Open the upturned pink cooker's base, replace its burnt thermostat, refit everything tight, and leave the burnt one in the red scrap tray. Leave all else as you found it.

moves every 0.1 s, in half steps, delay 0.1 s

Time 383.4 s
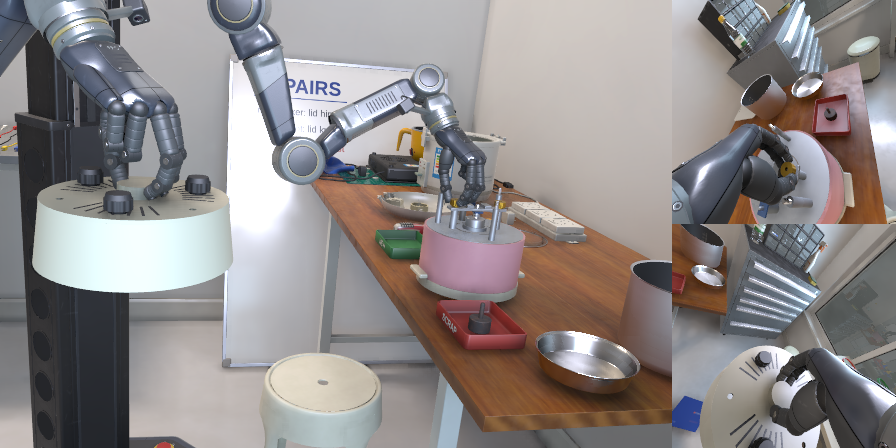C517 R453546406500600500589500454032t514523624i524569625m506571625r490543556l478542551e379553419 L566576548500600499425501567014t516468624i523438625m506438625r490457556l478458551e486564548

L500500502500496500500t499494498i500503499m500503498
L502498502500490500500t501500500i500501500m500501500
L500496500500476500500t501501500i500498500m500499500
L500494500500458502500t500501500m500498500
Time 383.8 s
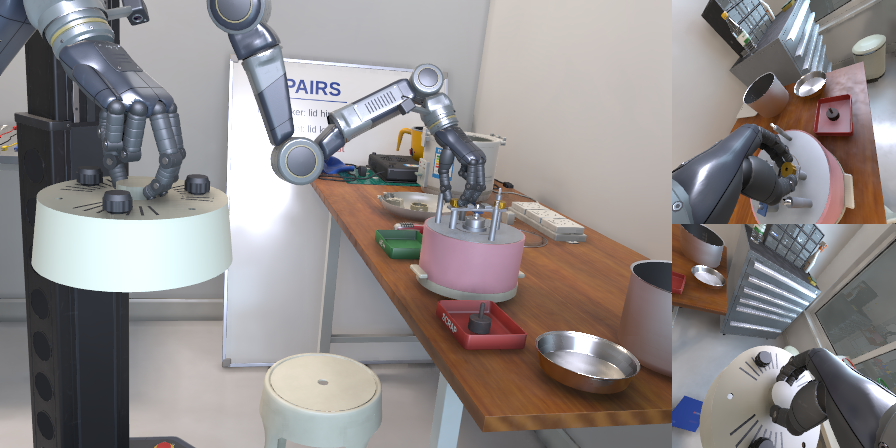C517 R453546406500600500589500454032t514523624i524569625m506571625r490543556l478542551e379553419 L566576548500600499422501562017t517470624i524438625m506437625r490457555l478458551e486564548

L498492500500434502500
L498490500500416500500i500499500
L498492500500410500500
L498496500500408500500i500501500
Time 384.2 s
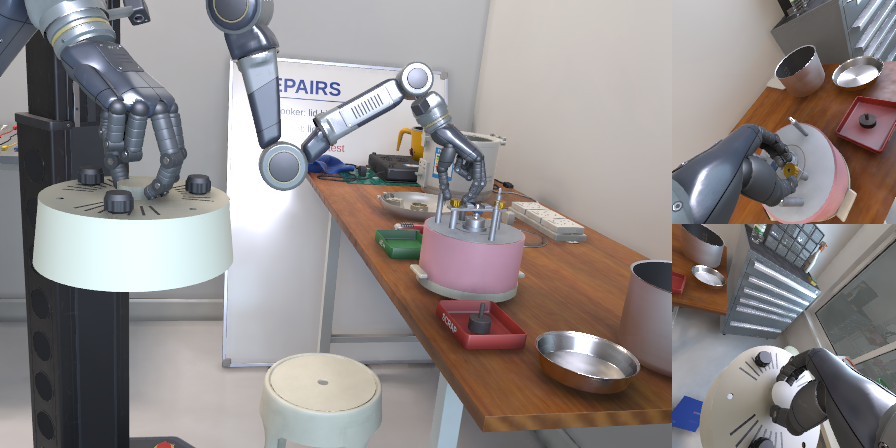C517 R453546406500600500589500454032t514523624i524569625m506571625r490543556l478542551e379553419 L566574548500600499401500515019t516470624i523436625m506436625r490457555l478458551e479566545

L498500500500408500500t500501500i500501500m500499500r500501502l500501502
L500502500500408500500t499501500i500499500r500502506l500501503
L500500500500408500500r500501505l501502506
L500498502502408500500t499501500i500498501r500501503l501501503
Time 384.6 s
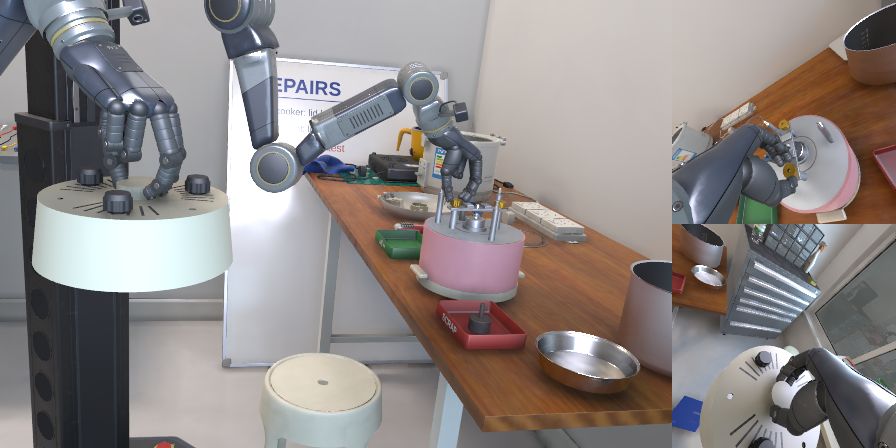C517 R453546406500600500589500454032t514523624i524569625m506571625r490543556l478542551e379553419 L566574548500600499414500448020t516471624i523436625m506435625r490459559l478459553e478566540

L498498502500406502500r500502504
L498500502500410502500l500500502
L498506502500426500500
L498510502500444500500r500500502
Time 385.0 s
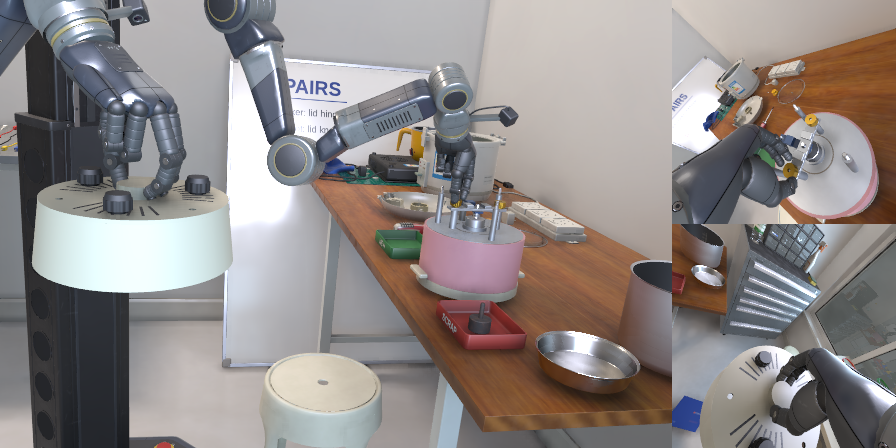C517 R453546406500600500589500454032t514523624i524569625m506571625r490543556l478542551e379553419 L566574547500600500465500406022t516472624i523435626m506435625r490461564l478460557e487561532

L498508502500468500500l500500502
Rt504528491m500487496 Lr500499501
Lr500499501
Ll501501501
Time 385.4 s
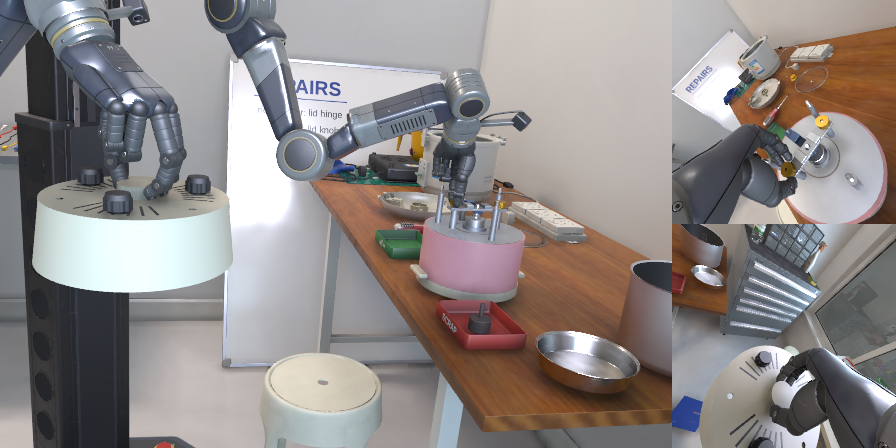C517 R453546406500600500589500454032t515523624i524569625m506571625r490543556l478542551e378553419 L566576547500600500485500401022t515472624i523435626m506435625r490460566l478460559e491558529

Lt500497500i500505500m500504500
Lt500496500m500505500
hold
Li500503499m500501499
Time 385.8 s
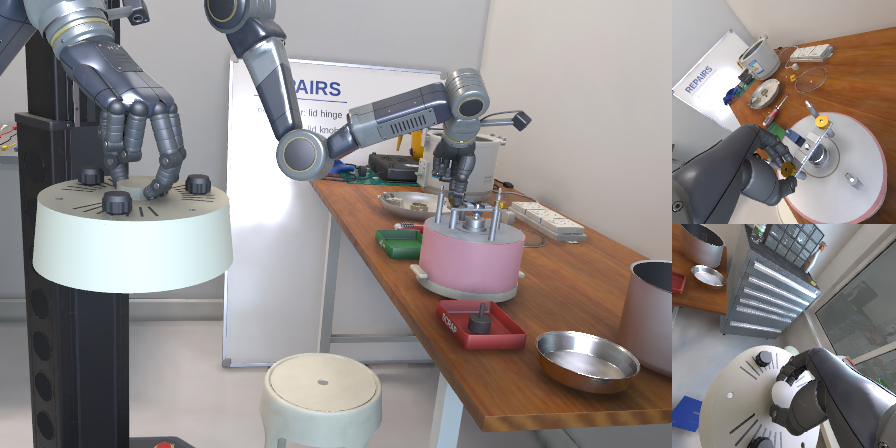C517 R453546406500600500589500454032t515523624i524569625m506571625r490543556l478542551e379553419 L566576547500600500484500401018t515470624i524437626m506437625r490460566l479461560e491558529

Lt500492498i499505498m500503498r500500498l500499498
Lt501486495i499507497m500505497r500500497l500500497
L498500502500504500500r500500497l501500497
L498498502500524500500t501486496i499508498m500506498r500500497l501500497
L498498500500546500500r500500497
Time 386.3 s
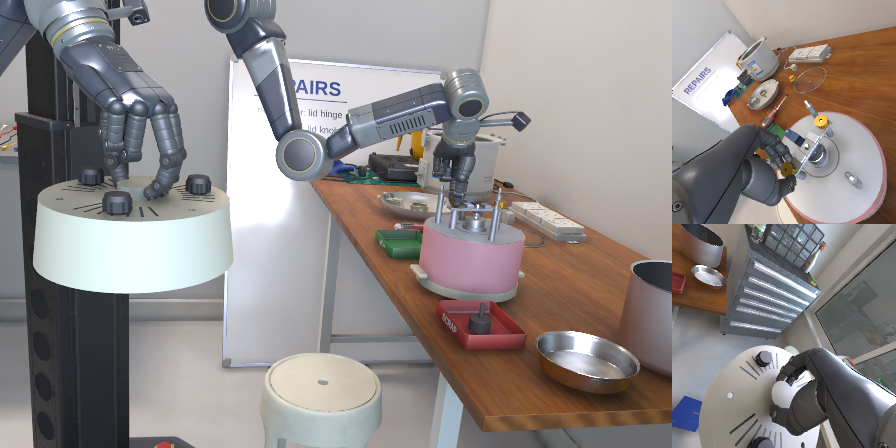C517 R453546406500600500589500454032t515523624i524569625m506571625r490543556l478542551e379553419 L566576547500600500481500402015t515468624i524438625m506438624r490460563l479461557e491558529

L498498502500568500500r500500497l500500498
L498500502500584500500t501487496r500500497l500500498
L498500502500592500500
L498500502500592500500r500499497l500499498
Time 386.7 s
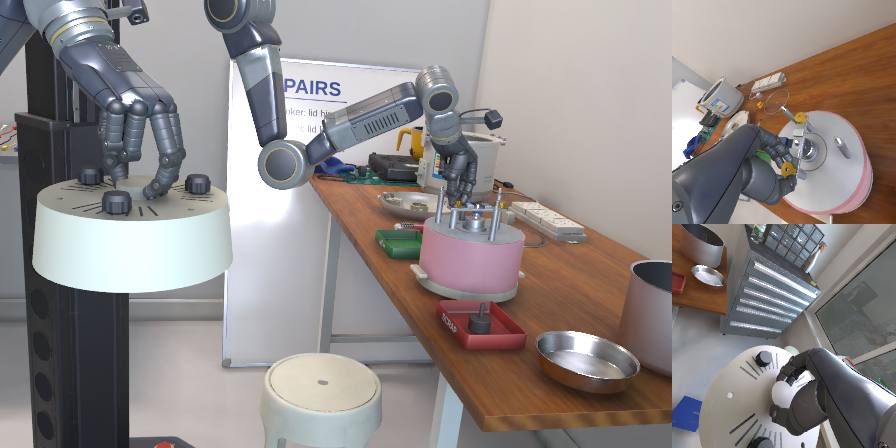C517 R453546406500600500589500454032t515523624i524569625m506571625r490543556l478542551e379553419 L566576548500600500433500426015t516469624i524439626m507439625r491460559l479461554e482564535

L498500502500592500500
L498500502498592500500
L498500502498592500500r499499499l500499499
L498500502500592498500
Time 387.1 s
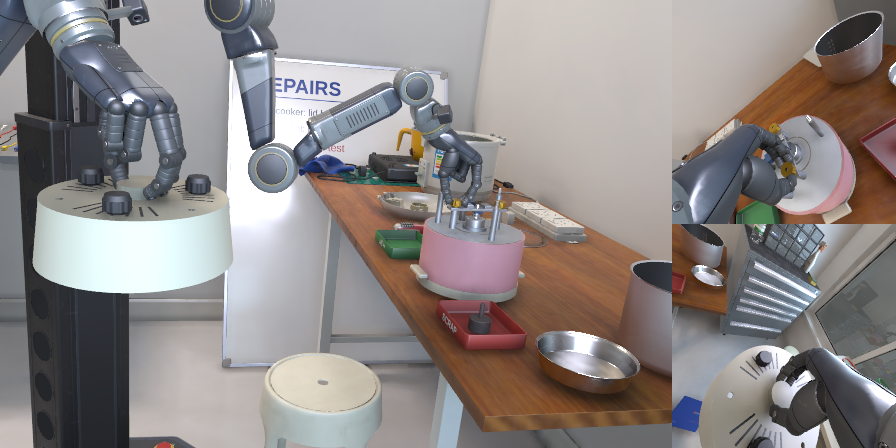C517 R453546406500600500589500454032t515523624i524569625m506571625r490543556l478542551e379553419 L566576548499600500401499486015t516469624i524438626m507439625r491459557l479460552e476567542

L498500502500594498500
L498500502500590500500r500498499l500499499
Rt502527491 L498500502500576500500
L498500502498558500500
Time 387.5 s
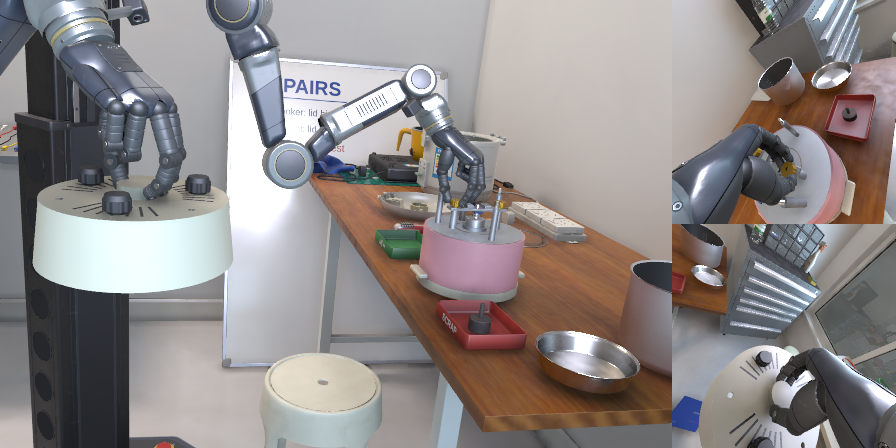C517 R453546406500600500589500454032t515523624i524569625m506571625r490543556l478542551e379553419 L566576548500600500414500550015t516469624i524438626m506439625r490458556l478458551e482566546

L498498502498532500500
L498498502500510500500
hold
hold
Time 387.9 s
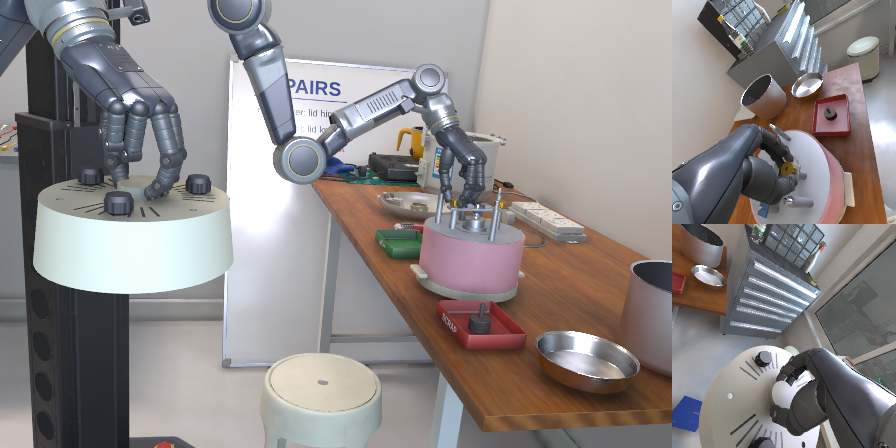C517 R453546406500600500589500454032t514524624i524569625m506571625r490543556l478542551e379553419 L566576548500600499426500567015t516468624i524438626m506439625r490457556l478458551e487564548

L498500500500496500500t500493498i499504499m500502499
L500500500500490500500t501500500i500501500m500501500
L500496500500474500500t500501500i500498500m500499500
L498494500500458500500t500502500i500497500m500497500
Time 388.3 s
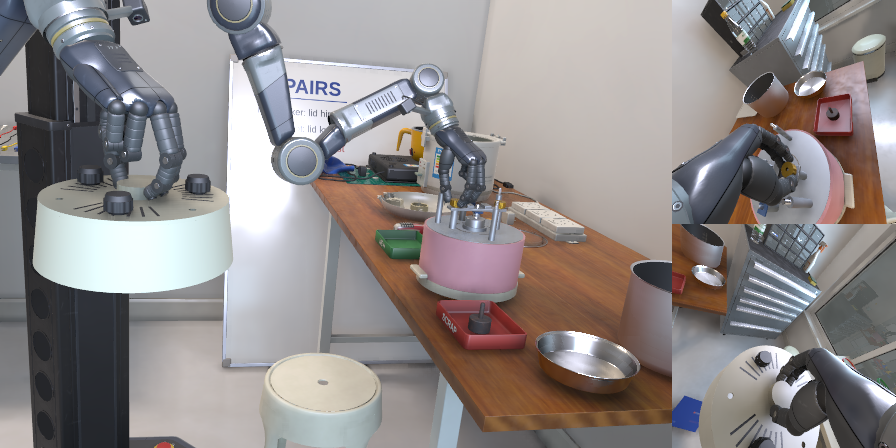C517 R453546406500600500589500454032t514524624i524569625m506571625r490543556l478542551e379553419 L566576548500600500422500562017t517470624i524438626m507439625r490457556l478458551e486564547

L498492500500436500500
L498490500500418500500
L498492500500410500500i500499500
L498496500500408500500t499500500m500499500r500501502l500501501
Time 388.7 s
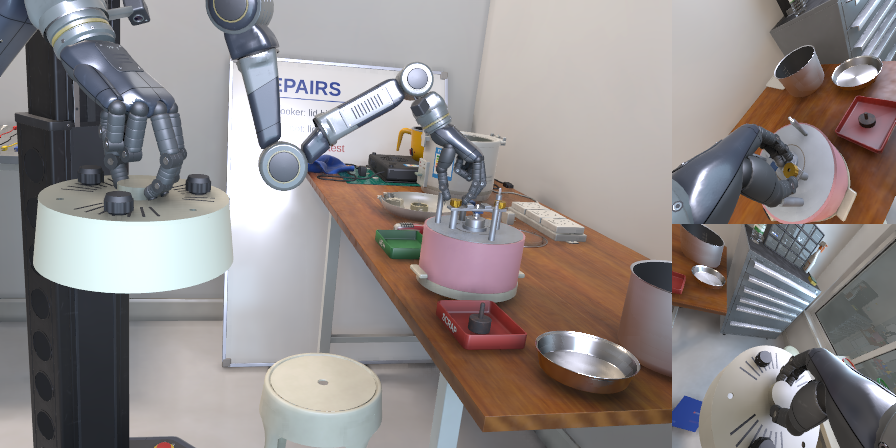C517 R453546406500600500589500454032t514524624i524569625m506571625r490543556l478542551e379553419 L566574548500600500401500515021t516472624i524435626m507436625r490457556l478458551e479566544

L500498500500408500500r500502506l501502505
L500500500500408500500r500501504l500502504
L500500502500406500500r500503504l501502506
L500498502500406500500r500502504
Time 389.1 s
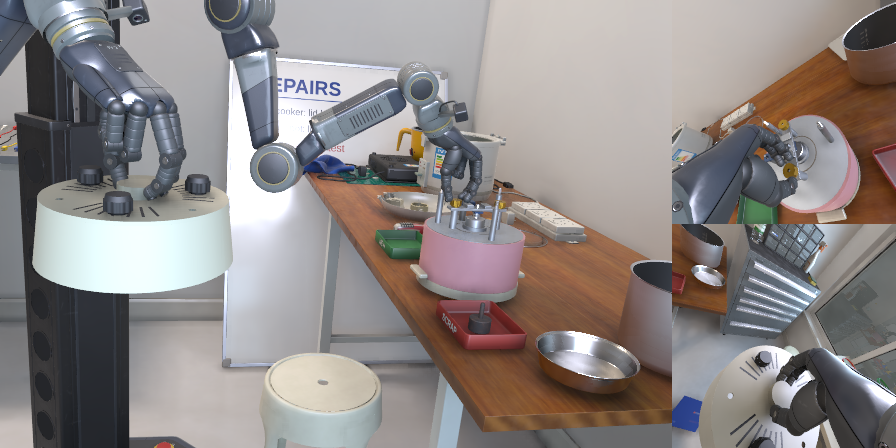C517 R453546406500600500589500454032t514524624i524569625m506571625r490543556l478542551e379553419 L566574548500600499410500456022t516472624i524434626m507435625r490459560l478460554e478566540

L498498502500408502500l501500504
L498500502502410502500l500500502
L498506502502424500500r500499502
L500510502500444500500
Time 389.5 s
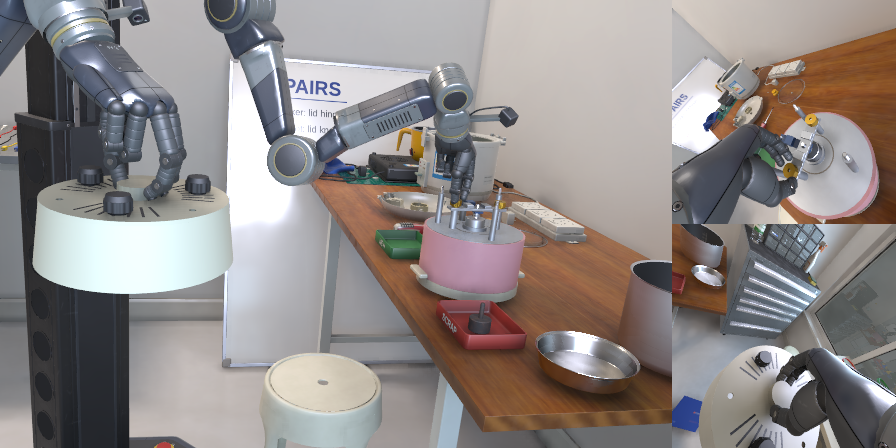C517 R453546406500600500589500454032t514524624i524569625m506571625r490543556l478542551e379553419 L566574547500600500465500406022t516472624i524434626m507435625r490461564l479461559e487561532

L498508502500470500500
L498502502i500500499
hold
hold
Lt499496500i500504500m500504500
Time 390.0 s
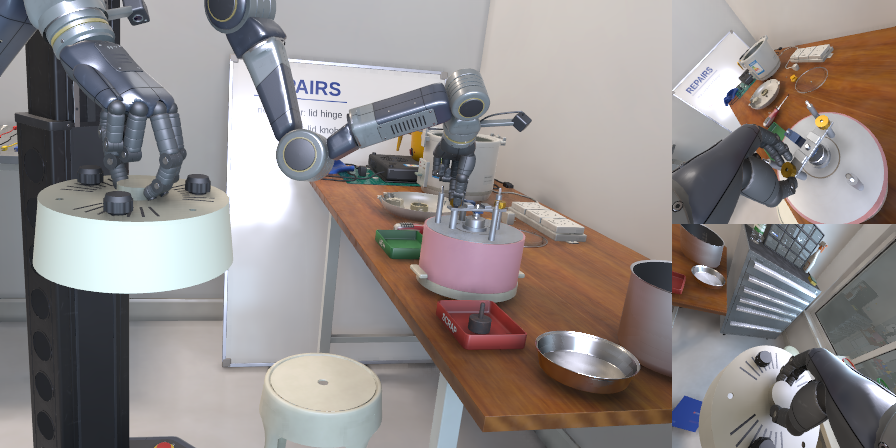C517 R453546406500600500589500454032t514524624i524569625m506571625r490543556l478542551e378553419 L566576548500600500484500401022t516472624i524435625m507435625r490460566l479461560e491558529

Lt499495500
Lt500496500i500504500m500504500
Lt501497499i499500500m500501499
Lt501492497i499502499m499503498r500500498l500499498
Lt501487495i499504498m499506497r500500497l501500497
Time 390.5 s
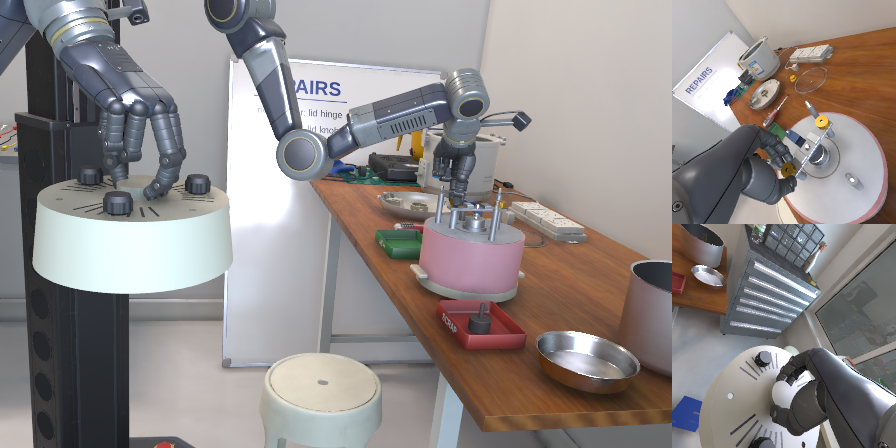C517 R453546406500600500589500454032t514524624i524569625m506571625r490543556l478542551e379553419 L566576548500600500484500401017t515469624i524438625m507437625r490460566l479461559e491558529

L498500502500504500500t501491498i500503499m500504499r500500497l501499497
L498498502500522500500m500504499r500500497l501499497
L498498500498546500500r500500497
L498500502498570500500t500492498i499503499r500500497l500500498
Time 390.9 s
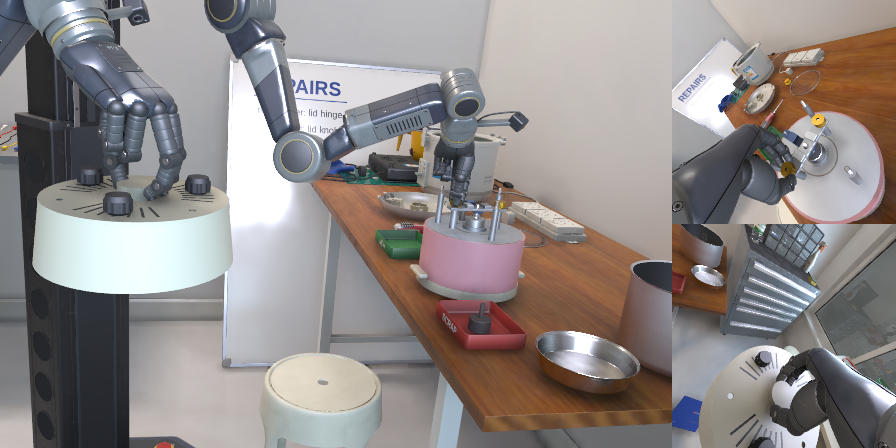C517 R453546406500600500589500454032t514524624i524569625m506571625r490543556l478542551e378553419 L566576547500600500472500404015t516468624i524438625m506437625r490460562l479460555e489559530

L498500502500584498500m500505498r500500497l500500498
L498500502500590498500
L498500502500592500500t499491497i499504499m500505498r500499498l500499498
L498500502500592500500t499492497l500499498
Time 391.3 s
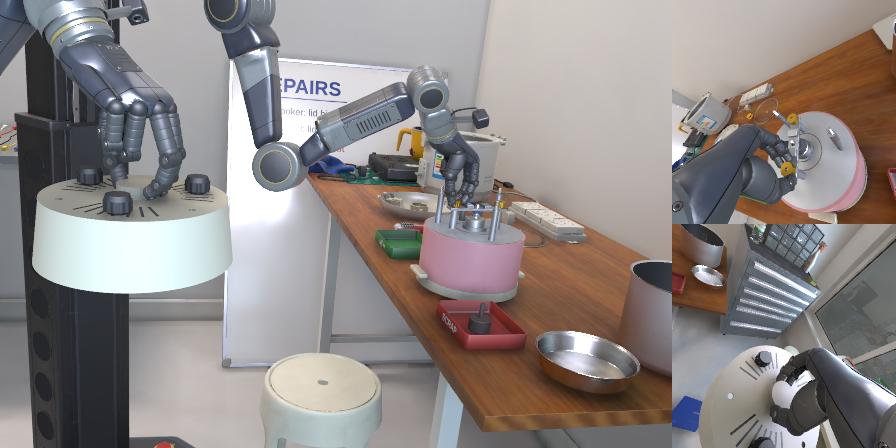C517 R453546406500600500589500454032t514524624i524569625m506571625r490543556l478542551e379553419 L566576547500600500421500439015t516468624i523438625m506437625r491460558l479460553e479565537

L498500502500592500500t499490497r499499498
L498500502500592500500t499488497m500506498r499499499l500499499
L498500502498592500500i500505499
L498500502498592500500r500498499
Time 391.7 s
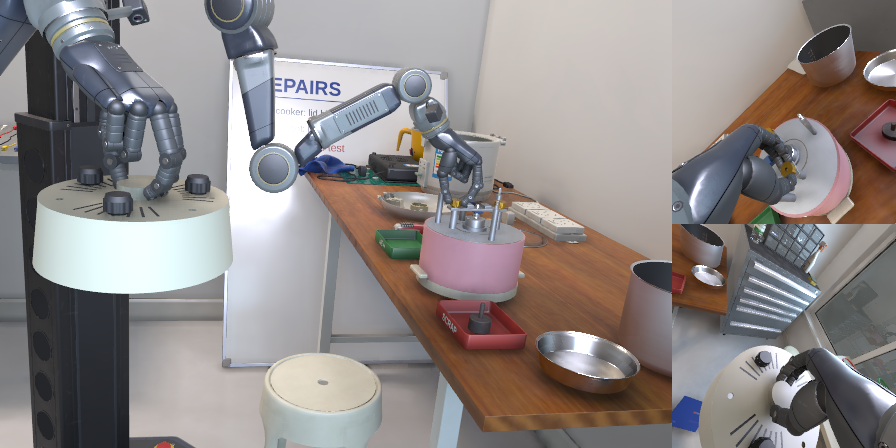C517 R453546406500600500589500454032t514524624i524569625m506571625r490543556l478542551e379553419 L566576548499600500400499503015t516468624i523438625m506438625r490459557l478458551e476567543

L498500502500590498500t498488496
L500500502500576498500
L500500502500558500500t498490496i499504498m500505498
L500500502500532500500t498488496
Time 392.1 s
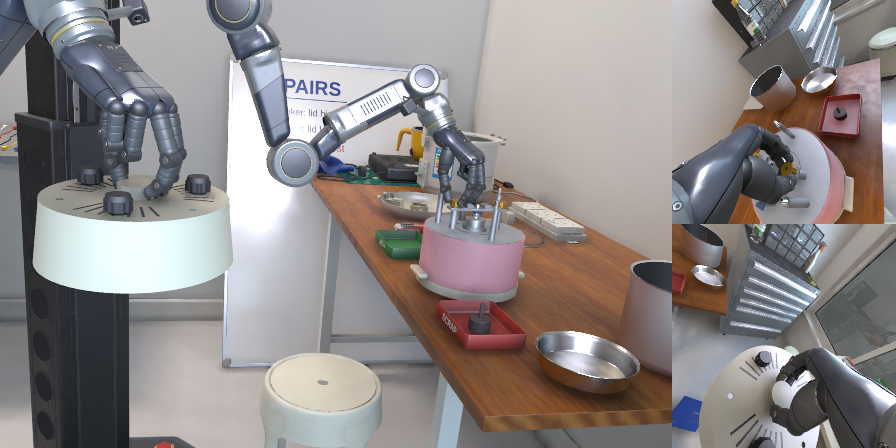C517 R453546406500600500589500454032t514524624i524569625m506571625r490543556l478542551e379553419 L566576548500600500420500560014t516468624i524439625m506438625r490457556l478458551e484565546

hold
Li499504499
hold
Lt498491497i499503499m500504498
L500498500500496500500t499497499i500501499m500501499
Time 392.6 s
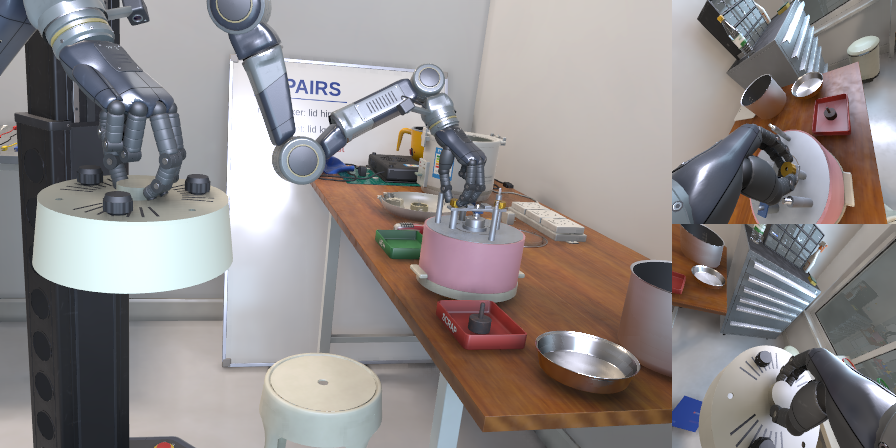C517 R453546406500600500589500454032t514524624i524569625m506571625r490543556l478542551e379553419 L566576548500600500426500567014t516468624i524439625m506438625r490457556l478458551e487564548

L500498500500490500500t500501500i500499500m500499500
L500496500500474500500t500502500i500498500m500499500
L500494502500456500500m500499500
L498492500500436502500
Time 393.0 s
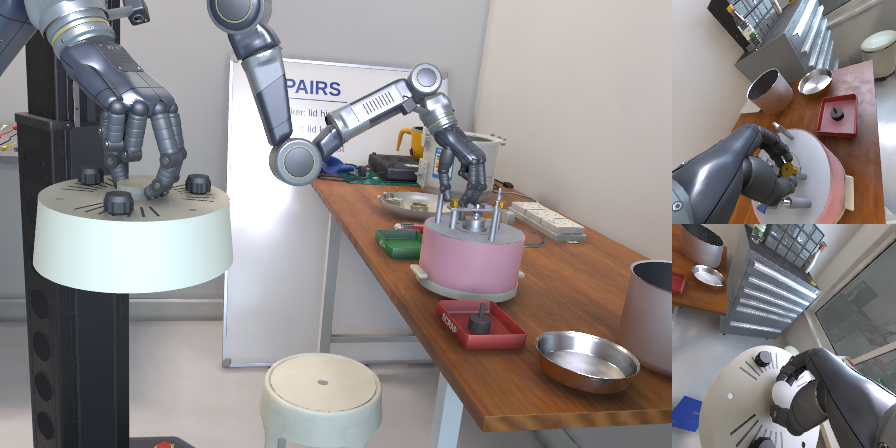C517 R453546406500600500589500454032t514524624i524569625m506571625r490543556l478542551e379553419 L566575548500600500417500556019t515471624i524437625m506437625r490457556l478458551e485564547

L498490500500418502500t500499500
L498492500500410500500i500501500
L498496500500408500500
L498500500500408500500t500501500i500500501m500499500r500501502l500500502
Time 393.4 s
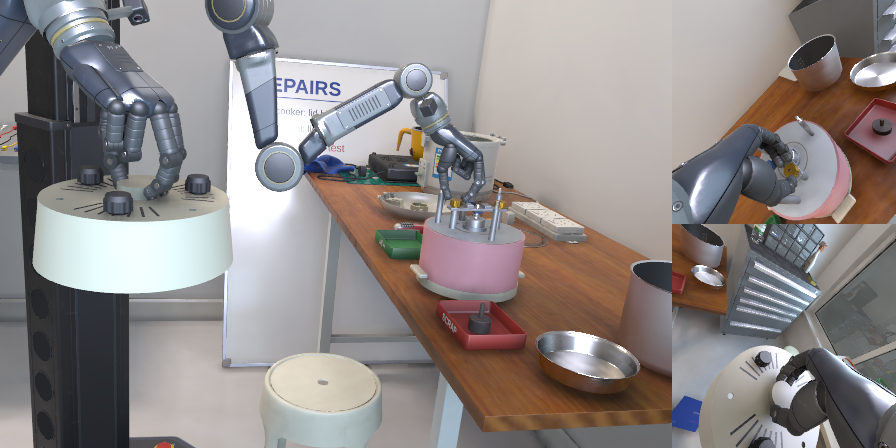C517 R453546406500600500589500454032t514524624i524569625m506571625r490543556l478542551e379553419 L566574548499600499400499498018t515470624i524437624m506436624r490457556l478458551e478567543

L500500500502408500500i500499501m500499501r500502506l501502505
L500500500502406500500i500498500r500501504l501503504
L500498500500406500500m500499500r500503504l500502504
L500498502500408500500t500501500i500499500r500502504l500500503
